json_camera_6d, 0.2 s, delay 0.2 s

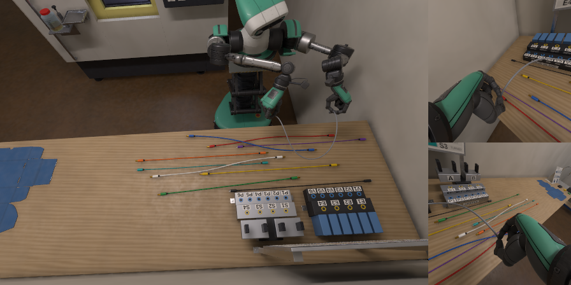R 273 -119 950, 21 62 75, -79 56 -24, 0, tips 17 38 107, 19 52 108, 6 45 62, -10 43 56, -22 42 51. L 548 -140 943, -10 65 76, -86 -44 27, 0, tips 18 -39 107, 20 -51 108, 7 -45 62, -10 -43 55, -22 -42 51. Base. Camera 1003, -5 -45 -89
{"right": {"position": [0.273, -0.119, 0.950], "rotation": [0.570, 0.547, -0.613, -0.793, 0.561, -0.237], "gripper": 0.000, "thumb": [0.017, 0.038, 0.107], "index": [0.019, 0.052, 0.108], "middle": [0.006, 0.045, 0.062], "ring": [-0.010, 0.043, 0.056], "little": [-0.022, 0.042, 0.051]}, "left": {"position": [0.548, -0.140, 0.943], "rotation": [-0.506, 0.622, -0.598, -0.857, -0.440, 0.268], "gripper": 0.000, "thumb": [0.018, -0.039, 0.107], "index": [0.020, -0.051, 0.108], "middle": [0.007, -0.045, 0.062], "ring": [-0.010, -0.043, 0.055], "little": [-0.022, -0.042, 0.051]}, "base": [0.000, 0.000, 0.000]}

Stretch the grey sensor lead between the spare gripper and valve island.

{"right": {"position": [0.273, -0.111, 0.937], "rotation": [0.546, 0.487, -0.682, -0.794, 0.562, -0.234], "gripper": 0.000, "thumb": [0.019, 0.051, 0.100], "index": [0.022, 0.041, 0.101], "middle": [0.006, 0.045, 0.063], "ring": [-0.010, 0.043, 0.056], "little": [-0.021, 0.041, 0.051]}, "left": {"position": [0.526, -0.131, 0.930], "rotation": [-0.496, 0.553, -0.669, -0.856, -0.442, 0.269], "gripper": 0.000, "thumb": [0.019, -0.053, 0.098], "index": [0.022, -0.039, 0.099], "middle": [0.007, -0.045, 0.062], "ring": [-0.010, -0.043, 0.055], "little": [-0.022, -0.042, 0.051]}, "base": [0.000, 0.000, 0.000]}
